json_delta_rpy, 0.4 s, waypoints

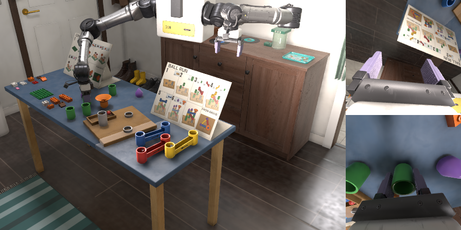R 491 -393 48, 0 0 -100, -61 -79 0, 45. L 354 405 420, 0 0 -100, 0 -100 0, 94. Base. Camera 1742 899 915, -75 -43 -50, -49 87 -1

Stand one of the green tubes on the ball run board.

{"right": {"position": {"x": 8.8, "y": 23.8, "z": 61.0}, "rotation": {"roll": -0.1, "pitch": -0.1, "yaw": 1.5}, "grip": 0.37}, "left": {"position": {"x": -0.1, "y": -0.2, "z": -0.1}}}
